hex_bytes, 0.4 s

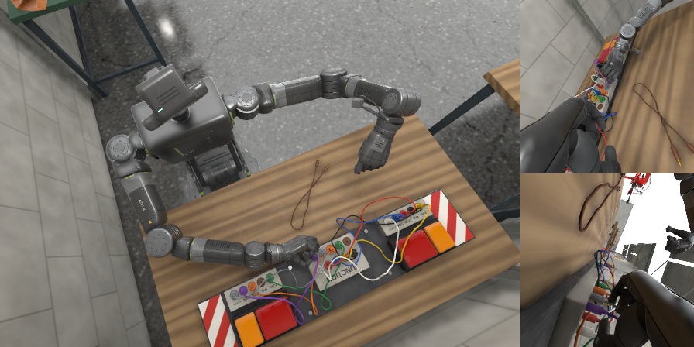R 162 877 -22, 81 32 -50, 55 -7 83, 15, tips 17 26 106, 17 68 107, 6 44 74, -10 41 64, -22 40 58. L 296 740 278, 0 100 0, 37 0 93, 15, tips 17 -25 106, 17 -68 108, 6 -43 75, -10 -40 66, -21 -39 60. Base. Camera 1781, -3 95 31, 100 4 0

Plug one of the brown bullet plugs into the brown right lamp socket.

66281D586800800800D7C8008008008008008008008008008017F58128008008008057FE7FD800800800D69800800800800800800800800800800800800800800800800800800
